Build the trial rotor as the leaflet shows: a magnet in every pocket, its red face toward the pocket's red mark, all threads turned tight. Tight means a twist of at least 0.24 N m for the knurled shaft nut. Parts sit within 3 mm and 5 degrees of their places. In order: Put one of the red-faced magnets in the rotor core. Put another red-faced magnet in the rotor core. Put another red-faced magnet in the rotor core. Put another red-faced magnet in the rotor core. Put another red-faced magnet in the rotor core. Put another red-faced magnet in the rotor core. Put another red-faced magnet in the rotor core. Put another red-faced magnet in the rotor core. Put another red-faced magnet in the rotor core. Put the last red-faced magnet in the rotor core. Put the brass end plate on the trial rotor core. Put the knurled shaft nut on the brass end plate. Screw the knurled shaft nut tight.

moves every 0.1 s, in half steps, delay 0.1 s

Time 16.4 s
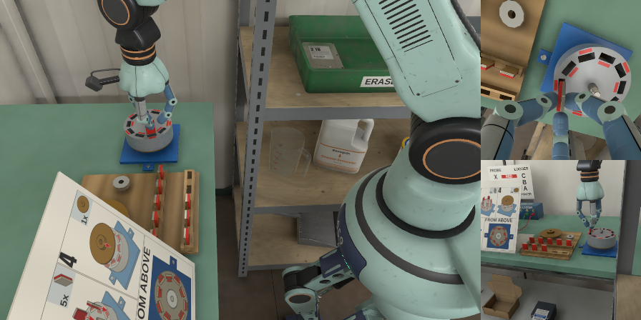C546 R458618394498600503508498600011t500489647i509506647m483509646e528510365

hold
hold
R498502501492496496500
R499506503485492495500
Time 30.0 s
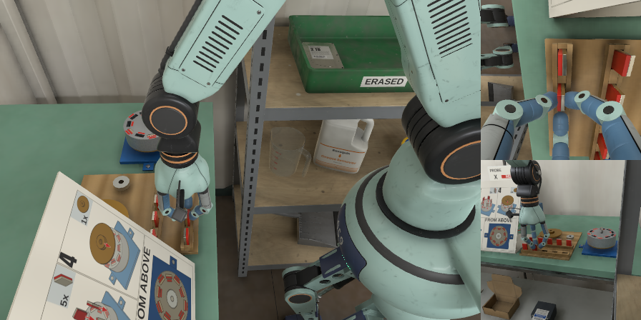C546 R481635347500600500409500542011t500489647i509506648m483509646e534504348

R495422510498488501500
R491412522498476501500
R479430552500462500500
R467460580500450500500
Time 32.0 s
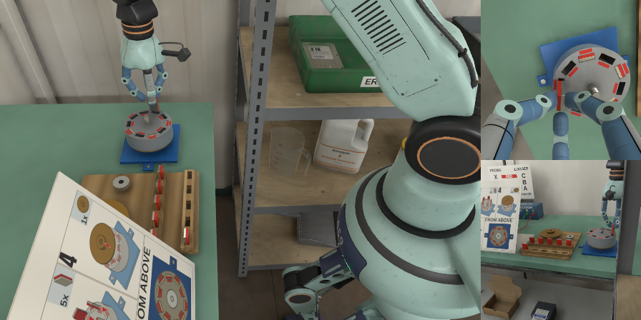C546 R454618414500600498437499423011t500489647i509506648m483509646e522519377

hold
R501502497503504501500
R501506497505506502500
R501506497
R499506498
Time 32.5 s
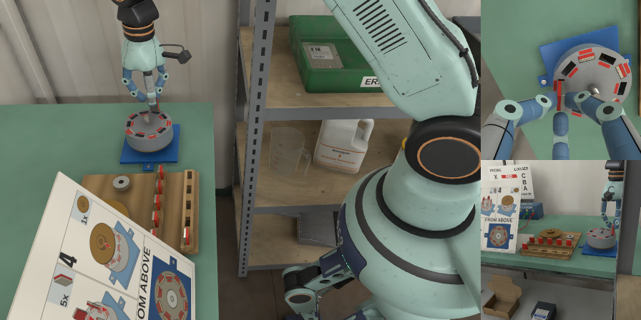C546 R454619414499600500435500424011t500489647i509506648m483509646e522518376

R500508500
R500508500
R500508500
R500510500
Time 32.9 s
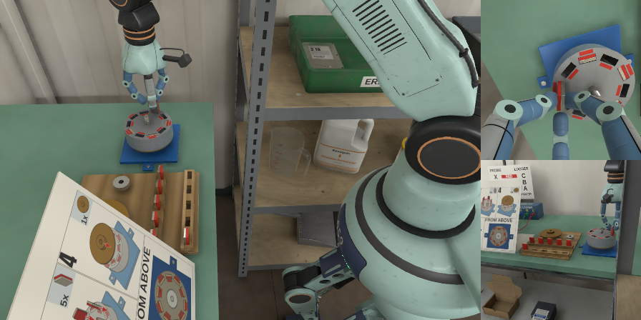C546 R454620414499600501435500424011t500489647i509506648m483509646e522518376

R500510500
R500510500
R502510499
R502510499
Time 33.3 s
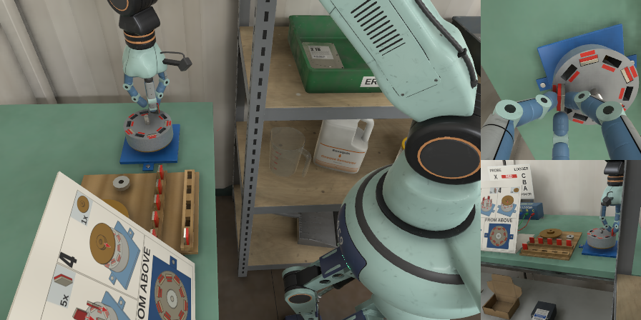C546 R454622414499600500435500424011t500489647i509506648m483509646e521519377

R500508500
R500508500
R500506500
hold
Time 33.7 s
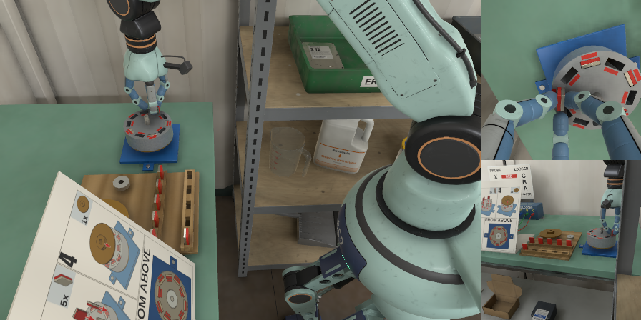C546 R454624414499600500435500424011t500489647i509506648m483509646e521520377

hold
hold
Rt500501500i500500499
Rt500499500i499500500
R500498500t500498500i502501500m498501500
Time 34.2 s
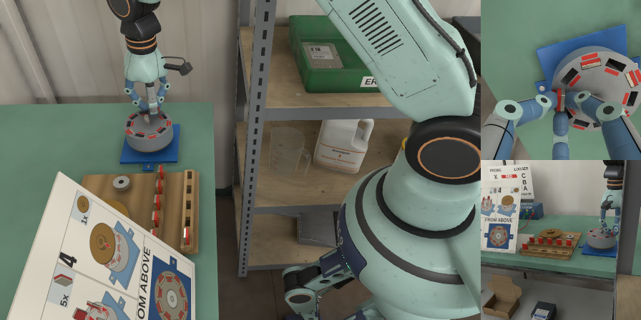C546 R454625414499600500435500424012t500489647i509506648m483509646e521520377

R500496500t500496500i503501500m496502500
R500486500t500492499i508504499m495503500
R502476495t500494499i507503499m499501500
R509466473500504500500i504502499m503499500
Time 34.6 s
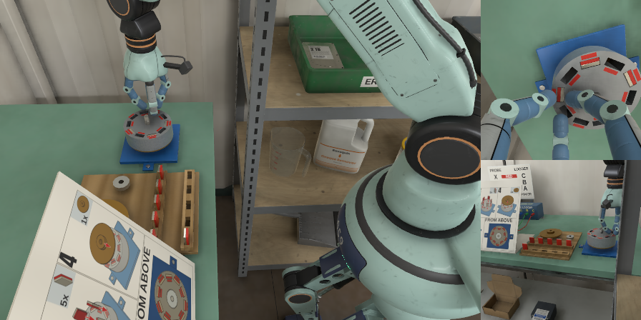C546 R454623414499600500435500424020t500484647i513508648m480511646e521520377

R517464447499510498500i501500500m504498501
R528476420499526498500m503498500
R535494402500542500500t500501500
R537500397500550500500
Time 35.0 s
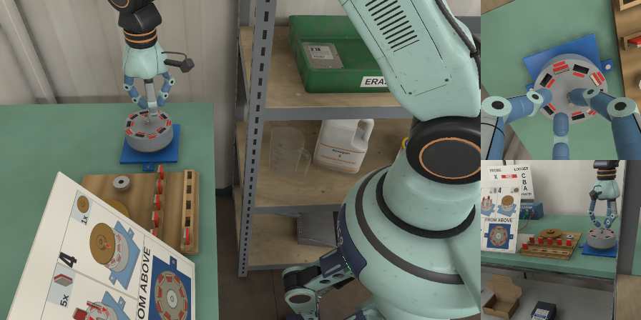C546 R458617403499600500428500431024t500480647i517510647m483510647e526513370

R538502399499552498500
R538502399497552499500
R535502398497552499500
R535502398497552499500
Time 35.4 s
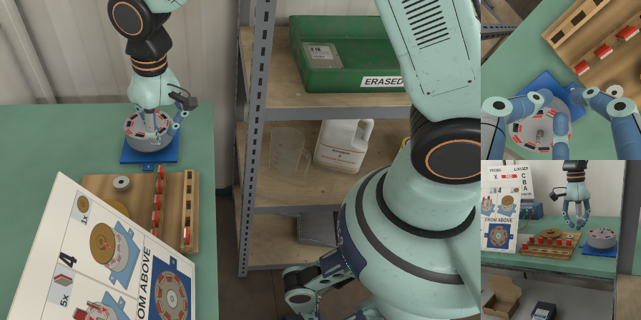C546 R466618381499600501407500464022t500481647i516510647m483510646e534505359

R537504397497552499500
R536502400499552498500
R537502397499554498500
R537510397498554501500
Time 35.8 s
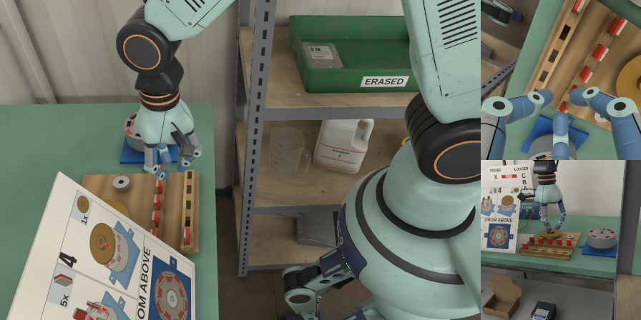C546 R474618359500600501400500502022t500481647i516510647m483510646e540500351

R535522404498550501500
R524548432497538499500
R513572461497526499500
R503568486497514499500
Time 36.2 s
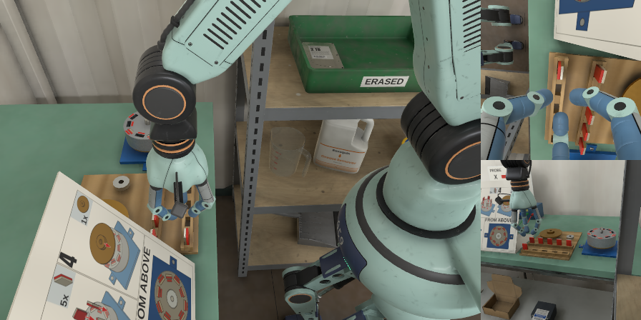C546 R482624339500600501407499537022t500481647i516510647m483510646e542500345

R501550496
R500526500
hold
hold
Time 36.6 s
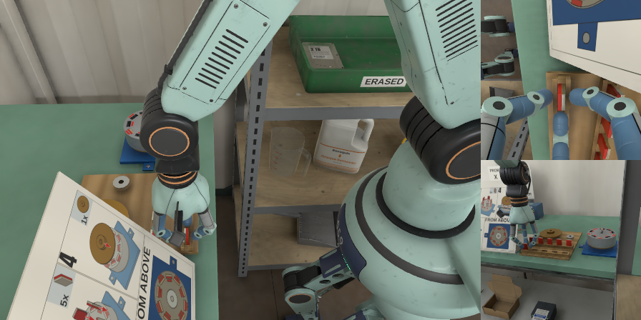C546 R482635337500600500410500543022t500481647i516510647m483510646e534504344

hold
R500500500t500509500i492495499
hold
Ri494496500
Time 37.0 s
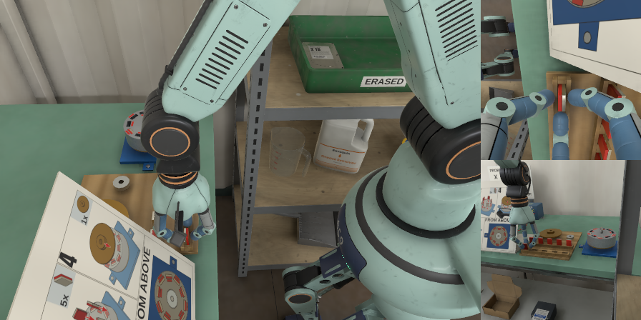C546 R482635337500600499410500543016t500486647i513508647m483510646e534504344

Rt500503500i496497500
Rt500504499i494496499
Rt500505498i493494497
Rt500506498i491493496
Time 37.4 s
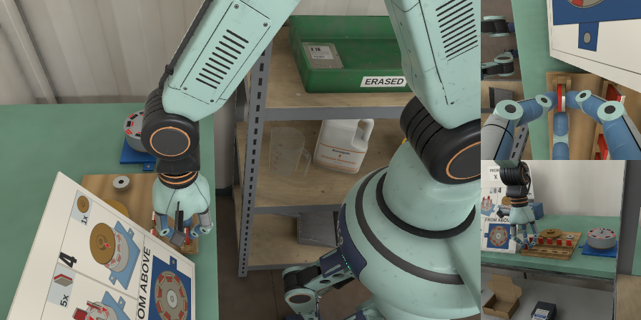C546 R482635337500600499410500543012t500489647i510507648m483510646e534504344

Rt500507497i491491494
Rt500507496i491491493
Rt500508495i492491493
hold
hold
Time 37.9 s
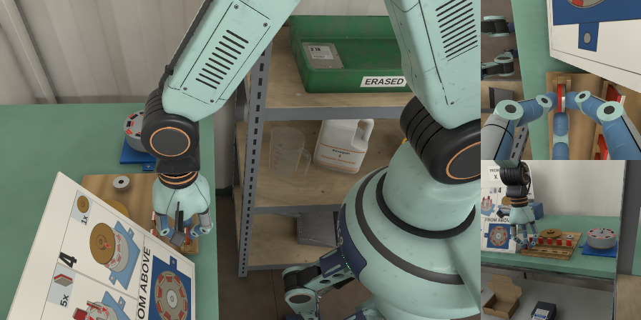C546 R482635337500600499409500543011t500490647i509506647m483510646e534504344

R500476500
R499448503500498500500
R496422508500482500500
R490412519500462500500
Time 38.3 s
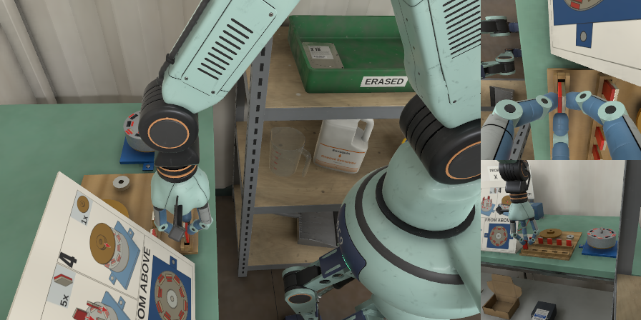C546 R482630337500600499409500542011t500490646i509507647m483510646e538502344

R477432542500442500500
R464460564500428500500
R457482575500418500500
R458494577500418500500
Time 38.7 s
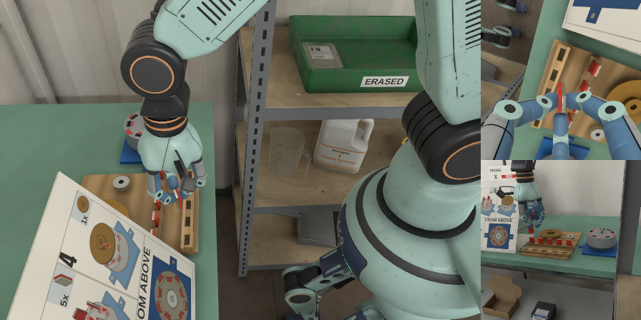C546 R477615346500600499400500503011t500490646i509507647m483510646e545498348

R458498577500418500500
R456498578500416500500
R456498578500416500500
R458498577501418502500
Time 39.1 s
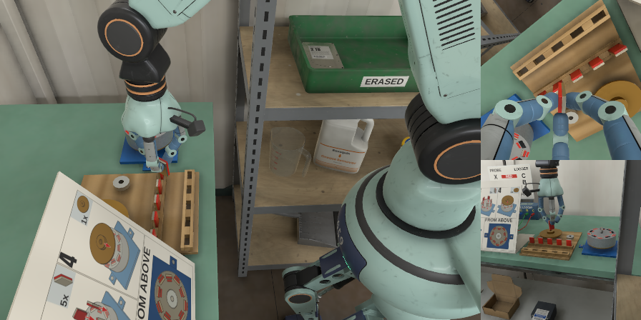C546 R468614363501600499418500443011t500490646i509507647m483510646e538502353

R459498579501418502500
R459496579501418502500
R458498577501418502500
R458498577501418502500
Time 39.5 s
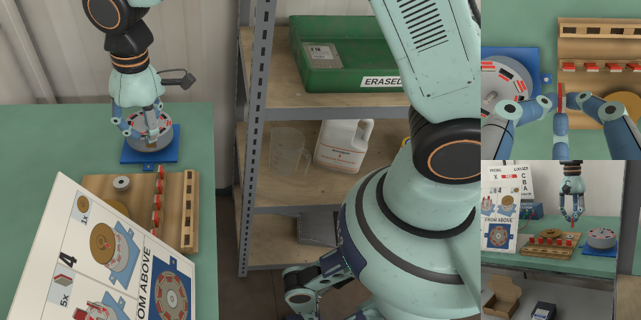C546 R459613380501600499465499406011t500490646i509507647m483510646e530507360

R456498578500416500500
R458498577500418500500
R458504577499428503500
R462512571499442503500
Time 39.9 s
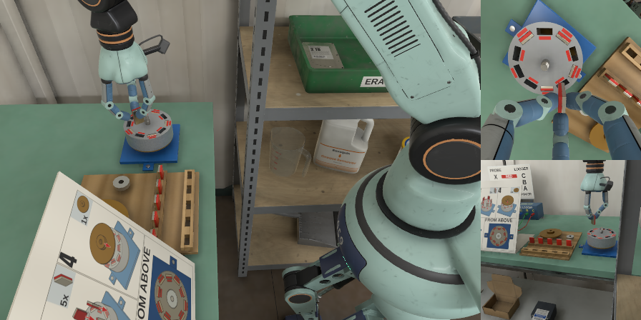C546 R449613397502600499527498404011t500490646i509507647m483510646e522516368

R475526549501464502500
R487534524
R496522506
R498506501
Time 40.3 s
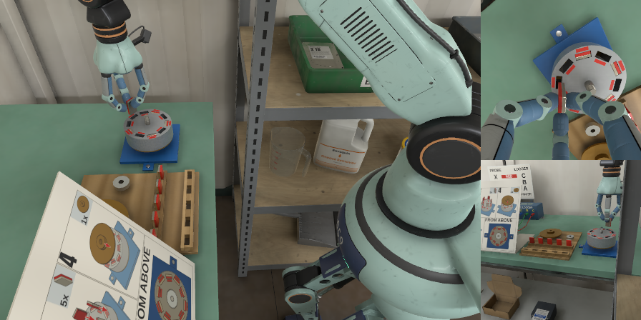C546 R443617408502600499553498415011t500490646i509507647m483510646e516524375

R500500500
R500500500500498500500
hold
hold
